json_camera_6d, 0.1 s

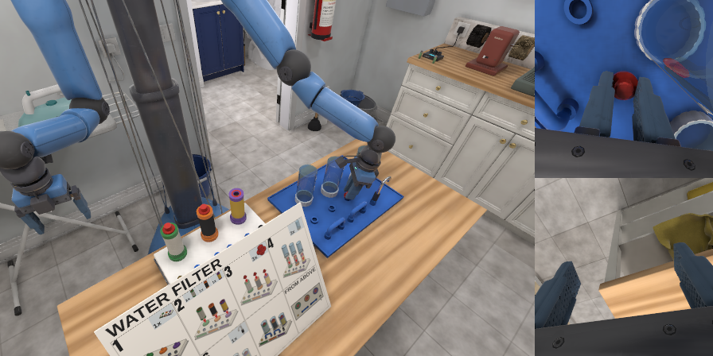R -513 105 710, -2 72 70, 88 -32 35, 94. L 276 48 944, -19 70 69, 4 -69 72, 23. Base. Camera 727, 2 -72 -70
{"right": {"position": [-0.513, 0.105, 0.710], "rotation": [-0.471, -0.620, 0.628, 0.882, -0.316, 0.349], "gripper": 0.094}, "left": {"position": [0.276, 0.048, 0.944], "rotation": [-0.981, -0.162, -0.108, 0.036, -0.694, 0.720], "gripper": 0.023}, "base": [0.000, 0.000, 0.000]}

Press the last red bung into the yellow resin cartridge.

{"right": {"position": [-0.514, 0.105, 0.710], "rotation": [-0.471, -0.620, 0.628, 0.882, -0.316, 0.349], "gripper": 0.094}, "left": {"position": [0.277, 0.048, 0.944], "rotation": [-0.981, -0.161, -0.106, 0.036, -0.693, 0.720], "gripper": 0.000}, "base": [0.000, 0.000, 0.000]}
